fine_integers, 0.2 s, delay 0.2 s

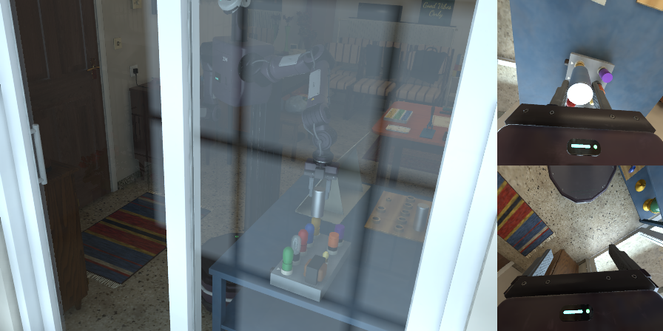R 373 -43 127, 0 0 -100, 0 100 0, 110. L 139 736 218, -1 0 -100, -65 76 0, 43. Base. Camera 1120 1850 961, -48 -78 -40, -86 51 3
37277,-4258,12654,3,-31395,34,11000,13928,73616,21785,10856,-29423,-25,4349,0,0,0

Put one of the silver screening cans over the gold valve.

37285,-4264,12650,3,-31408,18,11000,13995,73530,19934,10857,-29424,-29,3390,2,-1,-1
